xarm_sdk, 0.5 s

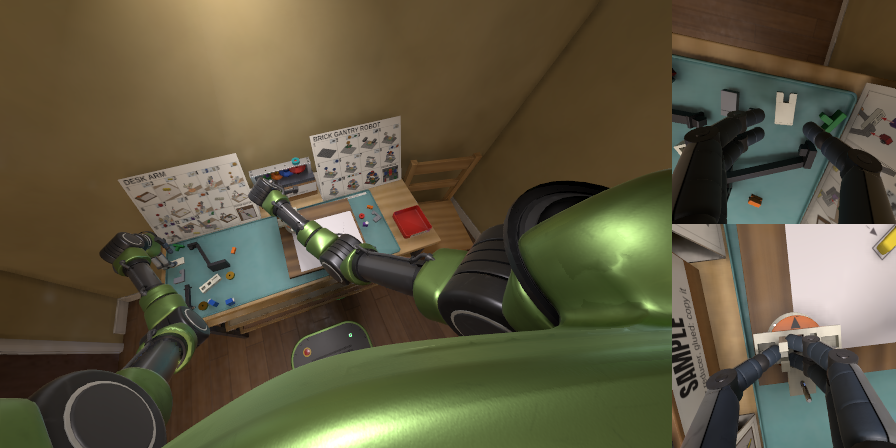R 642 -14 102, -8 -27 -96, -100 5 7, 3, tips 0 -10 145, 12 10 146, -12 10 147. L 615 484 65, -2 0 -100, 100 10 -1, 42, tips 0 30 146, 12 -29 147, -12 -29 147. Base. Camera 98 -20 891, 47 -17 -87, -33 -94 0
right.set_servo_cartesian([642.0, -14.1, 101.9, 176.1, -16.0, -91.9])
right.set_gripper_position(20)
right.move_thumb(0.0, -10.4, 144.7)
right.move_index(11.5, 9.6, 146.5)
right.move_middle(-11.5, 9.7, 146.6)
left.set_servo_cartesian([614.8, 484.4, 64.6, -179.2, -0.2, 95.7])
left.set_gripper_position(280)
left.move_thumb(0.0, 29.7, 145.9)
left.move_index(11.5, -29.1, 146.5)
left.move_middle(-11.5, -28.8, 146.8)
base.move(0.0, 0.0, 0.0)

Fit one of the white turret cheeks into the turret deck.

right.set_servo_cartesian([644.0, -7.2, 130.6, 176.1, -16.0, -92.0])
right.set_gripper_position(86)
right.move_thumb(0.0, -15.0, 144.9)
right.move_index(11.5, 14.3, 146.8)
right.move_middle(-11.5, 14.3, 146.8)
left.set_servo_cartesian([614.6, 483.8, 56.5, -179.1, -0.2, 95.7])
left.set_gripper_position(281)
left.move_thumb(0.0, 29.8, 145.9)
left.move_index(11.5, -29.5, 146.5)
left.move_middle(-11.5, -29.5, 146.8)
base.move(-0.1, 0.0, 0.0)
